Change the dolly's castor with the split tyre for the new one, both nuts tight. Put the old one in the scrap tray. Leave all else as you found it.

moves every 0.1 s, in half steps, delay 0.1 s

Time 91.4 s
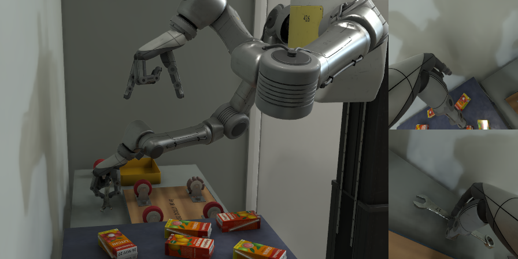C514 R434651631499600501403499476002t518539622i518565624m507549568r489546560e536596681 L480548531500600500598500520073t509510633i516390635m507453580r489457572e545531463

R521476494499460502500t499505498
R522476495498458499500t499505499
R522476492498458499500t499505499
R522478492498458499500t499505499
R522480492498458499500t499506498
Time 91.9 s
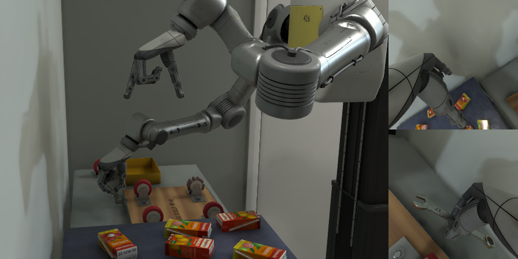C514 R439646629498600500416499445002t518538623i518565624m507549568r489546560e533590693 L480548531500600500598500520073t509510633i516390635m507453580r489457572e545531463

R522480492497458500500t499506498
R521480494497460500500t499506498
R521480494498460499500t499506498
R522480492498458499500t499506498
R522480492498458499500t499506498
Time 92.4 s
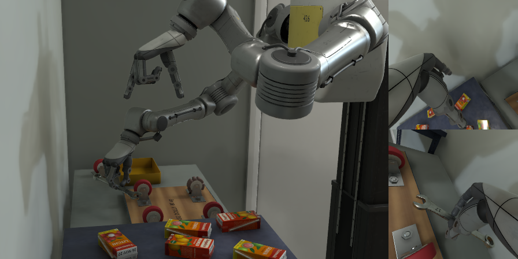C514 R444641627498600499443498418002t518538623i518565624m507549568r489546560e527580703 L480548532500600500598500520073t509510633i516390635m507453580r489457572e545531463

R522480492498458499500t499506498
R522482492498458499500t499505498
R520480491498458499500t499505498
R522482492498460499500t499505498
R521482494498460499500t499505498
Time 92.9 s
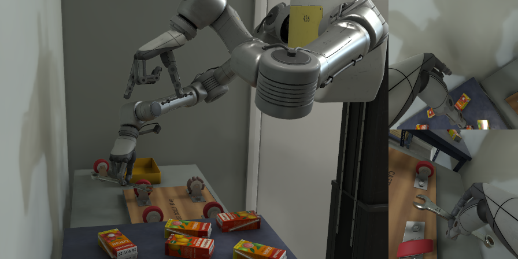C514 R450637625499600497483497402002t518538622i518565624m507549568r489546560e517569708 L480548532500600500598500520073t509510633i516390635m507453580r489457572e545531463

R521484494498458499500t499505498
R520484491498458499500t499505498
R522484489500458500500t499505498
R520484491500458500500t499505498
R522484492500460497500t499505498
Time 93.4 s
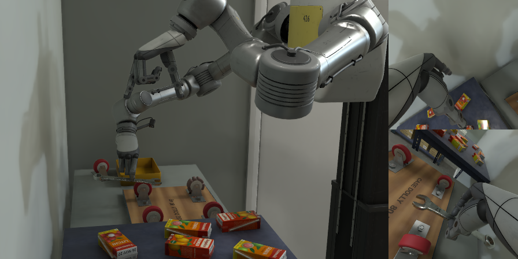C514 R456633623499600496521496402002t518538622i518565624m507549568r489546560e511564705 L480548532500600500598500520073t509510633i516390635m507453580r489457572e545531463

R522484492500460497500t499505498
R520486491500458500500t499505499
R520486491500458500500t499505499
R522486489500458497500t499505498
R523486491500460497500t499506498
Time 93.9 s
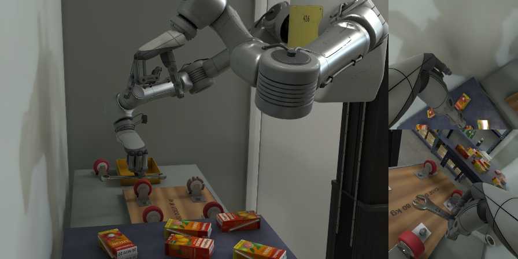C514 R461630621501600496553496416002t518538623i518565624m507549568r489546560e506562700 L480548532500600500598500520073t509510633i516390635m507453580r489457572e545531463

R522486492501460498500t498506498
R522488492500458500500t498506498
R520488491500458500500t498506498
R520488491501460498500t498506498
R520490491501460498500t498506498e475486464
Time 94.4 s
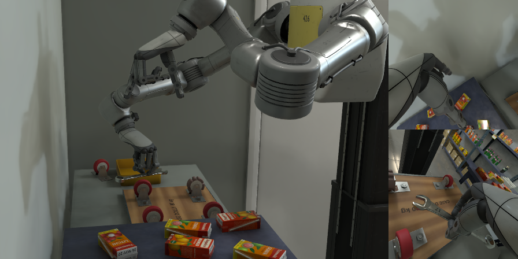C514 R467627618503600497584495445002t518538623i518565624m507549568r489546560e499559692 L480548531500600500598500520073t509510633i516390635m507453580r489457572e545531463

R522490492501460498500t498506498
R522490492501460498500t498505498
R522490492500460500500t498505498
R522492492500460500500t498506498
R522492492501460498500t498506498i501493496
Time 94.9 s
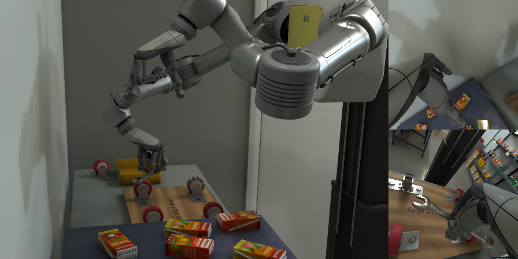C514 R472625616505600498597495477002t518538622i518565624m507549568r489546560e495557686 L480548531500600500598500520073t509510633i516390635m507453580r489457572e545531463

R523494491501458498500t498505498e481486463
R520492491501458498500t498505498e474472466
R522494492501460498500t498506498e474468466
R522494492500460500500t498506498e474466466
R522496492500460500500t498506498e477468465
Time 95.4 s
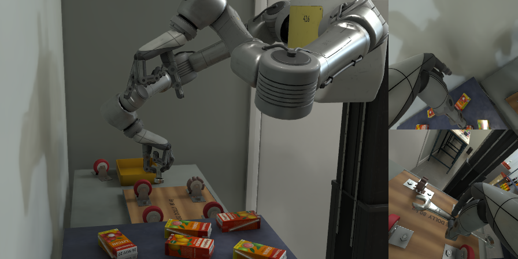C514 R477624614506600501599494516003t518538622i519565623m507549568r489546560e490552678 L480548531500600500598500520073t509510633i516390635m507453580r489457572e545531463

R522496492500460500500t498506498e477466462
R522498492501460498500t498506498e479468459
R522498492501460498500t498506498e480468458
R522500492500460500500t498506498e485478459
R522500492502460501500t498506498e488478461
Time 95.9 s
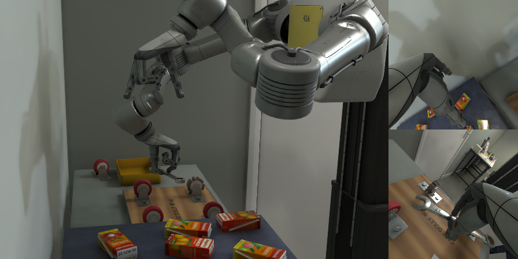C514 R483624612506600504585493552003t518538622i519565623m507549568r489546560e484543669 L480548531500600500598500520073t509510633i516390635m507453580r489457572e545531463

R524502494502460501500t498506498e488476459
R524506494501460498500t498506498e492486460
R522508492501460498500t498506498e495492462
R522510492500460500500t498506498e493482455
R521514494500460500500t498506498e496486458
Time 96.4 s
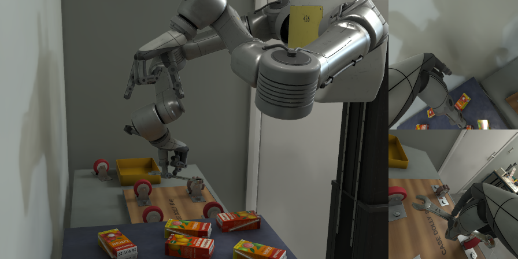C514 R489626609504600507556492582003t518538622i519565623m507549568r489546560e481537657 L480548531500600500598500520073t509510633i516390635m507453580r489457572e545531463

R522516492500458500500t498506498
R524522494502458501500t498506498
R524530494502460501500t498506498
R521542494500462500500t498506498i501494497
R519552495500466500500t498506498
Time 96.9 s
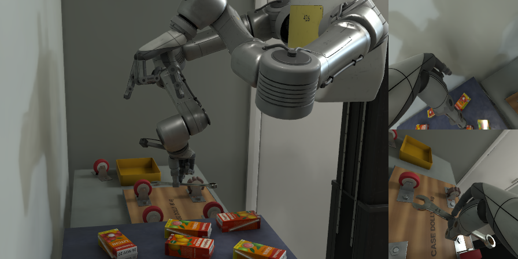C514 R494632607501600508525492597003t518538622i519565623m507549568r489546560e482539650 L480548531500600500598500520073t509510633i516390635m507453580r489457572e545531463

R517560496500472500500t498506498
R513560497499480502500t498506498
R508546499499488502500t498506498
R506530502499494502500t498506498
R503512503t498506498
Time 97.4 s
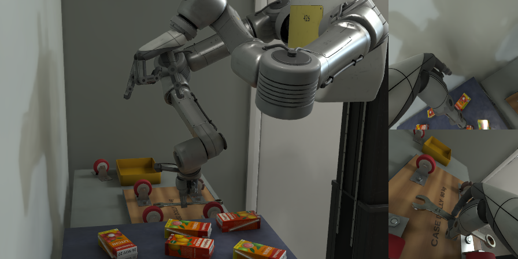C514 R497647606499600509501491600003t518538622i519565623m507549568r489546560e487548643 L480548531500600500598500520073t509510633i516390635m507453580r489457572e545531463

R502502504t498506498
Rt498506498
Rt498506498
Rt498506498
Rt498506498
Rt498506498
Rt498506498
Rt498506498
Rt498506498
Rt498506498
Rt498506498
R502500504t498506498
R502504504500502503500t498506498
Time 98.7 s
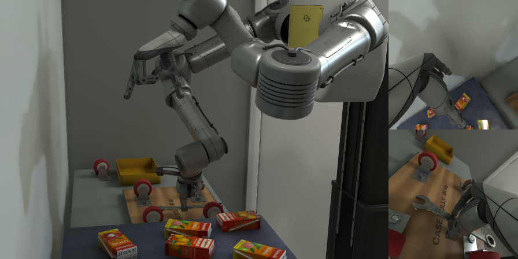C514 R497649606499600508501492600003t518538622i519565623m507549568r489546560e487550643 L480548531500600500598500520073t509510633i516390635m507453580r489457572e545531463

R502510501t498506498
R502514501502502504500t498506498
R502516501t498506498
R503514503500500503500t498506498
R503510503t498506498
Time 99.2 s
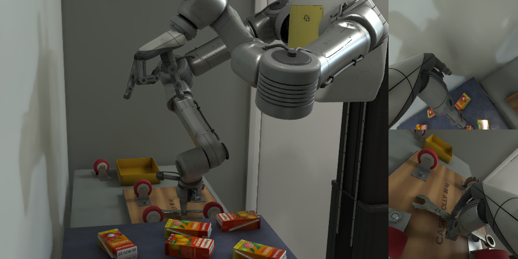C514 R497653606496599509502491600003t518538622i519565623m507549568r489546560e489553642 L480548531500600500598500520073t509510633i516390635m507453580r489457572e545531463

R502506501t498506498
R502502501t498506498
Rt498506498
Rt498506498
Rt498506498
Rt498506498
R502500504t499503499i501497499
Rt500501500i500499500
Rt500499500i500501500
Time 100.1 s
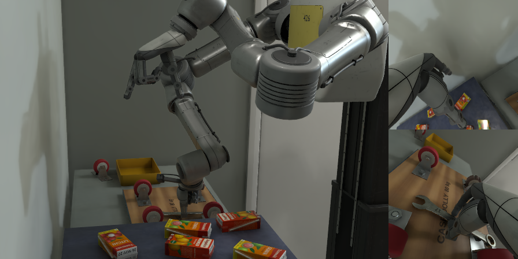C514 R497654606496599509502491600003t517538622i519565623m507549568r489546560e489553641 L480548531500600500598500520073t509510633i516390635m507453580r489457572e545531463

R502500501
Rt500498500i500502500
hold
Rt499495500i499506500m500500501r500500501
Rt499493500i499507500m500499505r500498505
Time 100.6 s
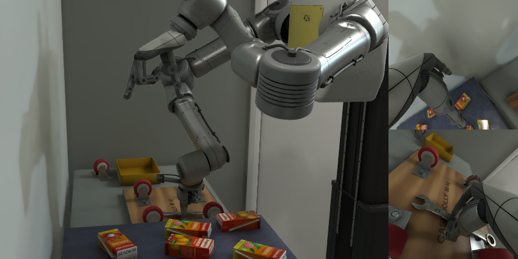C514 R497654606496599509502491600007t517535623i518568623m507549568r489546560e490553641 L480548531500600500598500520073t509510633i516390635m507453580r489457572e545531463

Ri499505500m500498508r500499506
Ri500501500m500498508r500499506
R500494503t500499500m500500506r500499506
R500488503m500500504r500499505
R502482501
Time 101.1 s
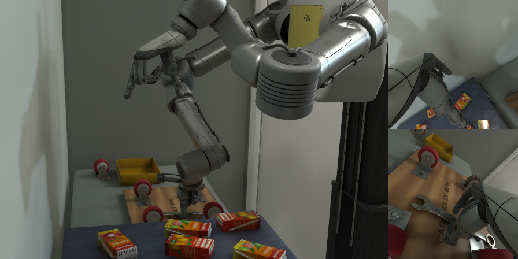C514 R497653606496599509502491600014t516529622i518572623m507547578r489544570e489553642 L480548531500600500598500520073t509510633i516390635m507453580r489457572e545531463

R502480501m500500502
R502484501
hold
hold
hold
Rt500499501i500502502m500500501
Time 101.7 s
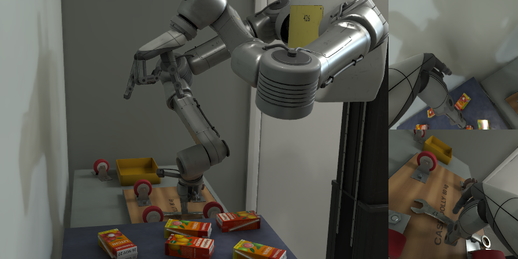C514 R497650606496599509502491600014t516529622i518572623m507547580r489544571e488551642 L480548531500600500598500520073t509510633i516390635m507453580r489457572e545531463

Rt498493506i499510508m499501512
Rt496479511i501524512m498513535
Rt494467510i504533509m499543550
Rt495470505i508527504m500557542
Ri506515499m502550520
Rt499491498i504506499m502529503
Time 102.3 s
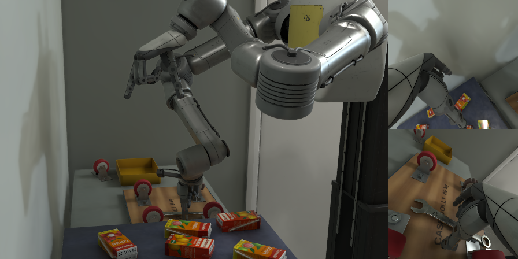C514 R497650606496599509502491600089t510495635i523609636m505593635r489544571e488551642 L480548531500600500598500520073t509510633i516390635m507453580r489457572e545531463

Rm501513499
hold
R502496504500506500500t501504500i500494500m500494500
R503494503499514502500t501508501i500490501m500489500
R502492501499528502500t502511501i500488500m500488500
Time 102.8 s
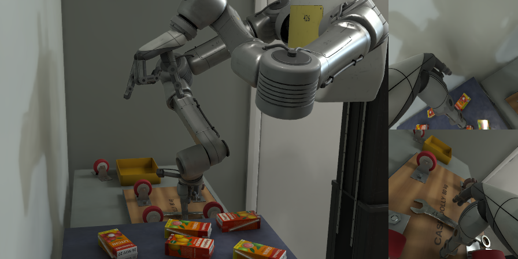C514 R497650606496599509505491599100t509493633i525608635m507609635r489544571e488551643 L480548531500600500598500520073t509510633i516390635m507453580r489457572e545531463

R503490503500544500500t502511500i501489500m500489500
R503486503500556500500t502511500i500489500m500490500
R503486503499562502500t502510500i500490500m500489500
R503486503499562502500t502510500i500490500m500489500e497500532
R502486504499562502500t502511500i500489500m500489500e496498533
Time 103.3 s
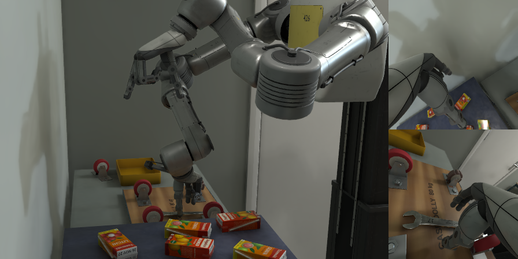C514 R498647606499599510550492586065t512509634i525591635m507591635r489544571e488552649 L480548531500600500598500520073t509510633i516390635m507453580r489457572e545531463

R503486503499564502500t502510500i500489500m500489500e498500537
R503488503500564500500t502510500i500489500m500489500
R503488503500562500500t501509500i500489500m500489500
R503488503499562502500t501509500i500495500m500495500
R505488504499562502500t501504500m500499500
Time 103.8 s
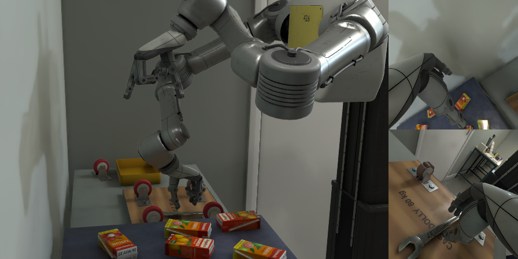C514 R498644606503599510587492548036t514523634i525576636m507575635r489544571e488552658 L480548531500600500598500520073t509510633i516390635m507453580r489457572e545531463

R505488504500564500500t500502499i500497499m500498499e505500556
R505490504500564500500t500499500i500498500m500499500e507498558
R503490503499562502500t500502500i500498500m500498500e510500560
R503492503500562500500t500502500e516502562
R503492503500562500500t500500501e519502565
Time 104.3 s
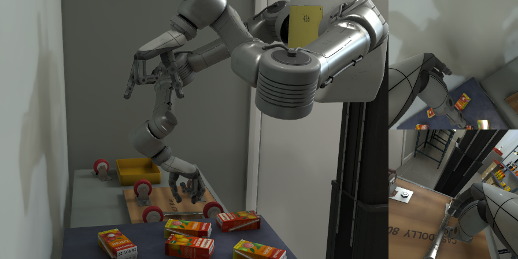C514 R499641606507599507599494490028t515527634i525571635m507572635r489544571e489552675 L480548531500600500598500520073t509510633i516390635m507453580r489457572e545531463

R505492504499564502500t500502500e522504565
R505494504499564502500t500503500i500498500m500498500e525502567
R505496504500562500500t500502500i501500500m500499500
R506498502500562500500i501500500
R506498502499564502500i500501500m500501500
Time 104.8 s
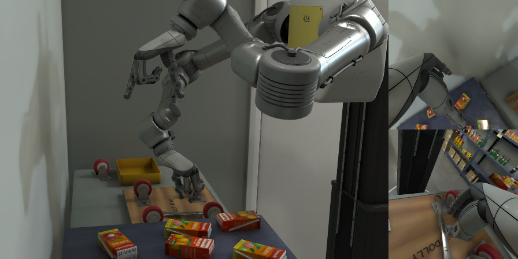C514 R499640606510599503576495436023t515531634i526570635m507570635r489544571e495552692 L480548531500600500598500520073t509510633i516390635m507453580r489457572e545531463

R506502502499564502500
R506506502500562500500
R507510501500562500500
R507518501499560502500
R507528501499552502500
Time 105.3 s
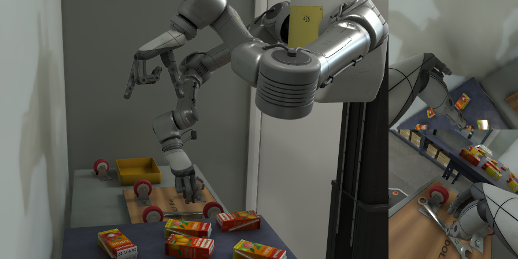C514 R500641606511599498521495402025t515530634i526571635m507571635r489544571e510559710 L480548531500600500598500520073t509510633i516390635m507453580r489457572e545531463

R507532501499540502500
R506528499500524503500
R504518501500510503500
hold
R503502500
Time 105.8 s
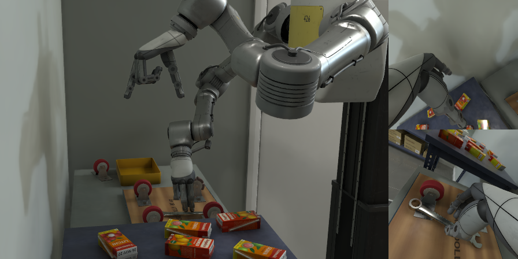C514 R501648606510599495495495400025t515530634i526571635m507571635r489544571e521569712 L480548531500600500598500520073t509510633i516390635m507453580r489457572e545531463

hold
hold
hold
R503498500
R503498497
hold
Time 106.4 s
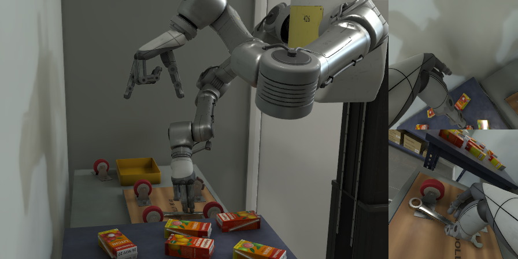C514 R501648606510599495495495400025t515530634i526571635m507571635r489544571e521569712 L480548532500600500598500520073t509510633i516390635m507453580r489457572e545531463

hold
hold
R502502501
R502508501501498498500
R500512500503496497500
R497514500503496500500
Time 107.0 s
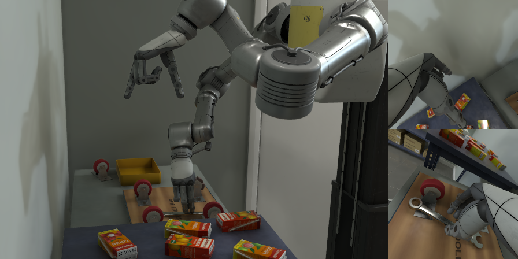C514 R501649606510599495496496400025t515530634i526571635m507571635r489544571e520569711 L480548532500600500598500520073t509510633i516390635m507453580r489457572e545531463

R500514500
R503512500500498500500
R504510501
R502506501
hold
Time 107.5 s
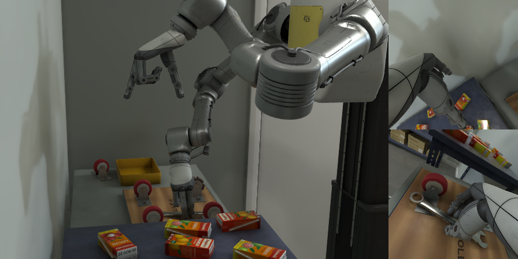C514 R500653606511599497498497400025t515530634i526571635m507571635r489544571e519569709 L480548531500600500598500520073t509510633i516390635m507453580r489457572e545531463

hold
Rt500502500i500498500m500499500
Rt501505500i500495500m500495500
hold
Rt501506500i500495500m500495500
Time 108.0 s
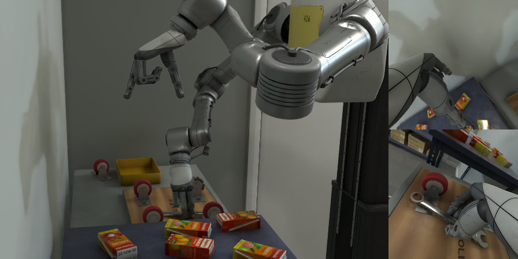C514 R500653606511599497498497400021t515531635i526568635m507569635r489544571e519569709 L480548531500600500598500520073t509510633i516390635m507453580r489457572e545531463

Rt501506500i500495500m500495500
Rt501507500i500495500m500495500
Rt501508499i500496500m500495500
Rt502514496i499495498m500497498r500500499
Rt503525491i498491496m499492495r500500497
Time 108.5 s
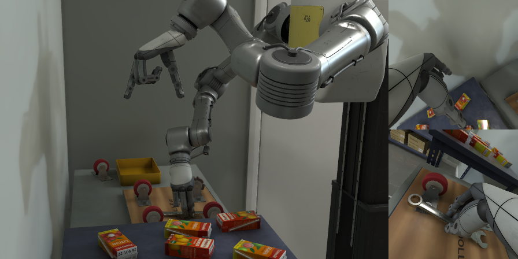C514 R500653606511599497498497400014t515532636i526563636m507563636r489544571e519569709 L480548532500600500598500520073t509510633i516390635m507453580r489457572e545531464

Rt503530488i498489495m499490494
R503502497t503530488r500500497
Rt503530488i497487495m500488495r500500497
Rt503530488m500488494r500500497
Rt503530488i497486495r500500497
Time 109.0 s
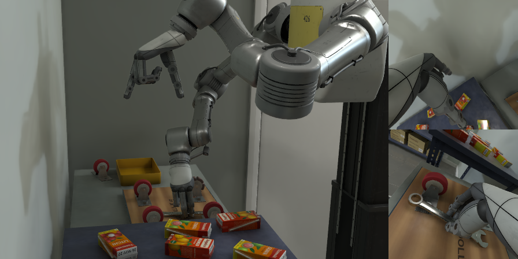C514 R500653606511599497498497400012t516535634i525563635m507563635r489544566e519569709 L480548532500600500598500520073t509510633i516390635m507453580r489457572e545531464

Rt503530488r500501497
Rt503530487r500501497 L504500501t501496501i500502501
R503496500t503530487i498486494r500501497 L505506507500502500500t501493501i500505501
R504490501t503530488r500501498 L506514515500506500500t502490500i500508500
R507480504t503529488m498487494r500501498 L510532535500510500500t502490500i500510500
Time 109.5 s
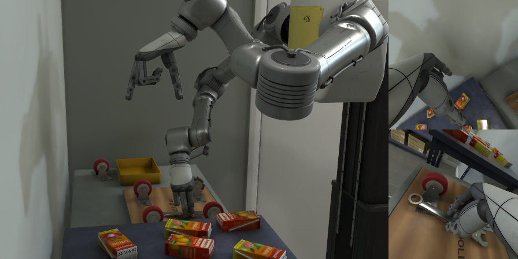C514 R500653606511599497498497400012t516536634i526563635m508564635r489545562e519569709 L480550532500600500598500519065t510505634i517394636m507453580r489457572e545531464

R512468510t503529488r500501499 L516550552500516500500t502490500i500510500
R526460524t503529488 L519566568500520500500t500496500i500504500
R545458540502502501500t503529488 L523576576502524501500t501481500i501518500m500500497r500499497
R563464555t503529488 L523580582502526501500t500499500i499501500m501500500r500500499
R575472567502502501500t503529488 L525582583500526500500t500496500i500503500m500500501
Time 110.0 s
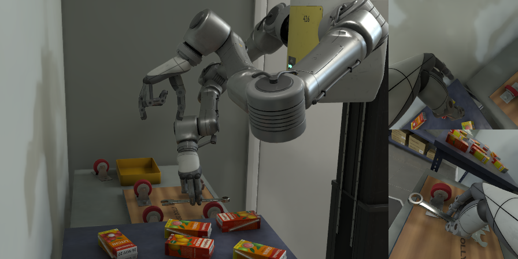C514 R509643614510599497497497400012t516536634i526563635m507564635r489546560e526565720 L485568551500600500600500499037t513486634i517413636m507453579r489456570e541546472

R581482572503500503500t503529488 L523582582500524500500t499506499i499494499
R581492572504500501500t503529488 L525582580502524501500r500500501e497554541
R579502571503502500500t503529488 L523584579502526501500i500498499
R576512568502502501500t502529488 L522582578502526501500
R567522558502500501500t502529488 L522582578502524501500
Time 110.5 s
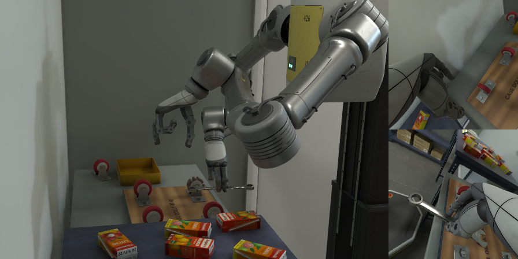C514 R530642634508600499496499400012t516536634i526563635m507564635r489546560e546557737 L491591573500600500597500475046t512492633i516407635m507453581r489457571e540562484

R552528543503500500500t502529488 L523584579500524500500
R532524527503500500500t502529488 L523584579501526498500e500540547
R515516513t502529488 L522584578503526500500e501536545
R506508502t502529488 L521584575502524501500e503538547
Rt502529488 L521584575502524501500e502538551
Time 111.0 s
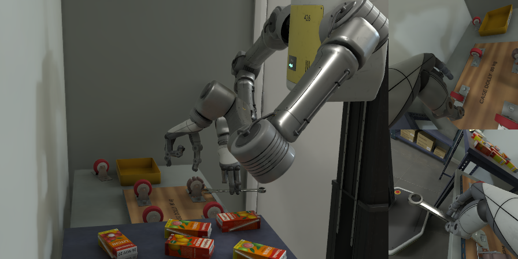C514 R538647641508600500496501400012t516536634i526563635m507564635r489546560e554556740 L496612593500600499589500455046t512492633i516406635m507453581r489457571e540571495

Rt502529488 L523584576503524500500e501534552
Rt502529488 L521582575503524500500
Rt502529488 L520582573502524501500
Rt502529488 L519582571502522501500
Rt502529488 L519576562503520500500
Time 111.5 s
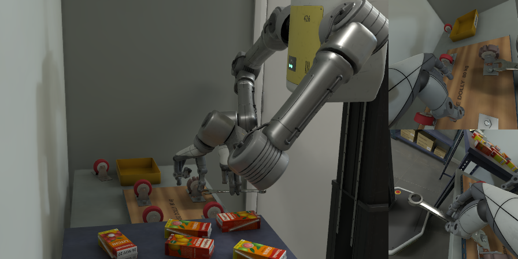C514 R538647641508600501496501400012t516536634i526563635m507564635r489546560e554556740 L502638617500600499575500434046t512492633i516406635m507453581r489457571e541583514

Rt502529488 L513564550503516500500
Rt502529488 L507544532502510501500e499508533
Rt502529488 L506524515500506500500
Rt502529488 L502510504
Rt502529488
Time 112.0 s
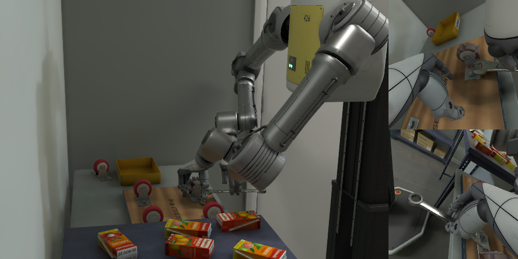C514 R538647641508600501496501400012t516536634i526563635m507564635r489546560e554556740 L504649625500600499569499427046t512492633i516406635m507453581r489457571e541585522

Rt502529488
Rt502529488
Rt502529488
Rt502529488
Rt502529488 L503496497
Rt501529488
Rt501529488 L503498497
Rt501529488
Rt501529488
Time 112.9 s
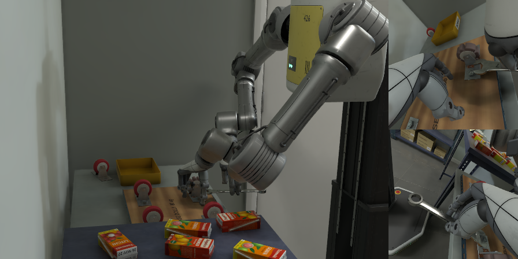C514 R538647641508600501496501400012t516536634i526563635m507564635r489546560e554556740 L504648625500600500569500428046t512492633i516406635m507453581r489457571e541585521

Rt501529488
R501500498t501529488
R501504498498500499500t501529488 L501502498
R500510497t501529488 L501508498
R498516496500502497500t501529488 L503514500
R495516496500502497500t501529488 L504516498
R493512496t501529488 L503518497
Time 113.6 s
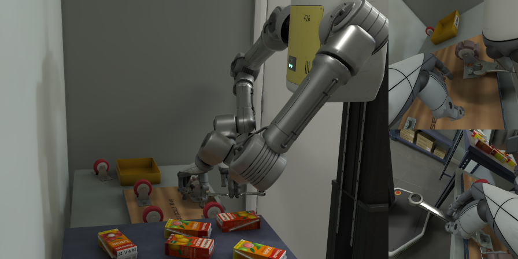C514 R537651641510600499495500400012t516536634i526563635m507564635r489546560e552558738 L504651625500600500569500428046t512492633i516406635m507453581r489457571e542586522

R488506495t501529488 L501518498
R487502494t501529488 L501518498
R484498494t501529488m499486493 L503518497
R484498494t501529488 L503522497
R487500500500496500500t501529488 Lt500499500i500498500
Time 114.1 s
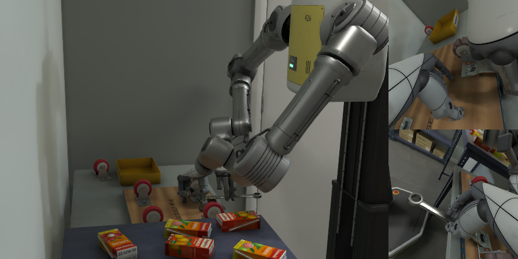C514 R533652639510600500495500400012t516535634i526563635m507564635r489546560e548558737 L504653625500600500569501427046t512493633i516408634m507453581r489457571e543587523

R491498505498492499500t501529488 L504524495
R495498509496488499500t501529488 Li501497500
R499498514494482501500t501529488 Lt500497500i501496500
R498498519494480501500t500528489i497485494
R495498525496478499500t500526490i496483494 L504522495i501496501
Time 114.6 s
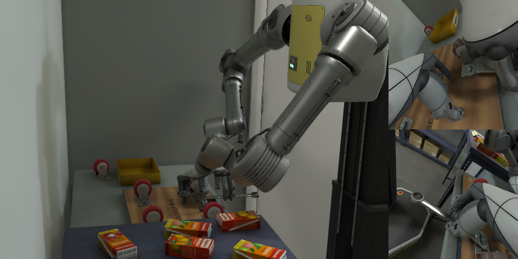C514 R532652641510599496508495400012t517538634i526567636m507565635r489546560e539552736 L504653625500600500569500427046t512493633i516407634m507453581r489457571e543587523

R494500529498476499500t500524490i496480492m499484492 Li501496501
R492500532503474500500t499522491i496478491m499482491 Lt500498500
R490500534506470499500t499521491i497477491
R488500534507468501500t499521491
R486498533506468502500t499522491 Lt500498501
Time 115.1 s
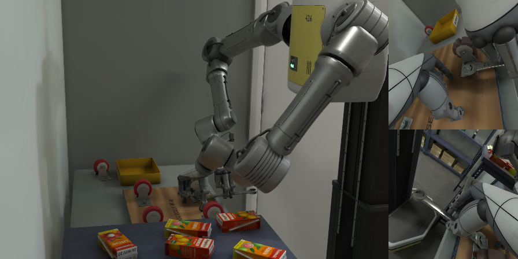C514 R531652647511599499533496406012t517539633i526567636m506566635r489546560e521541731 L504653625499600500569501427046t512492633i516407634m507453581r489457571e543587523

R486498530504470501500t499523491i496479492 Li501496501
R487498523504476501500t499525491i496481493m500484493
R491498514504482501500t499526490
R495498506503488500500t499528489i498485494m499486493 Li502494500
Rt500529488 Lt501496500i502493500
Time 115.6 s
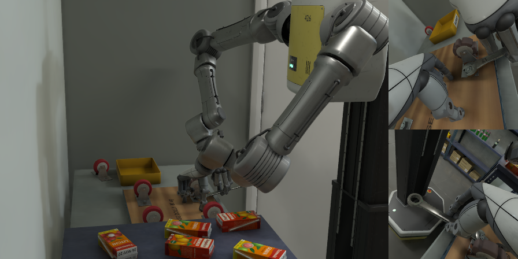C514 R528652652509599504551499414012t516535635i525563635m508563635r489546560e513536726 L504653625499600500569501428046t511493633i516409635m507453581r489457571e543587523

Rt500529488
Rt500529488 Lt501496500i502493500
Rt499529488 Lt501495500i502492500
Rt499529488
Rt499529488
Rt499529489
R498500499t499529489 Lt501496501
Rt499529489
Rt499529489 Li501492501
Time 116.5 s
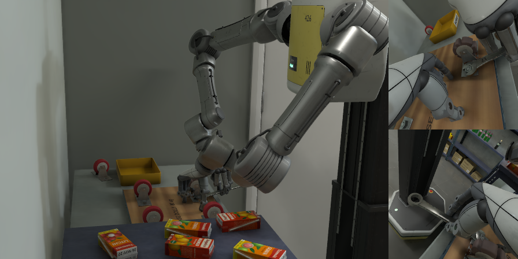C514 R528652652510599505551499414012t516535634i526563635m507563635r489546560e513536726 L504653625499600500569501428046t512492633i516407634m507453581r489457571e543587523

Rt499529489
R500498500t499529489
R503498500500502500500t499529489 Lt501495500
R504498501502504501500t499529489 Li501491499
R507496504502504501500t499529489m499487494
